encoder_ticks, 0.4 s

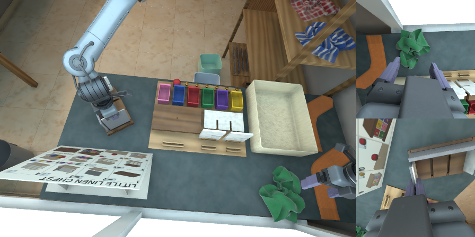R joints 11 35 -18 63 -59 -46 89, 402 -411 138, 0 0 -100, -43 -90 0, 7. L joints -41 4 19 119 -30 -62 36, 224 351 222, 24 7 -97, 29 -96 0, 80. Torso joints 715. Base. Camera 506 -73 796, -35 -16 -92, -56 83 7
2174,2443,1848,2761,1378,1520,3065,7,1578,2094,2260,3399,1712,1346,2454,80,715,0,0,2048

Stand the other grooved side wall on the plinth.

2188,2437,1837,2724,1399,1537,3032,0,1578,2094,2260,3399,1711,1346,2454,80,715,0,0,2048
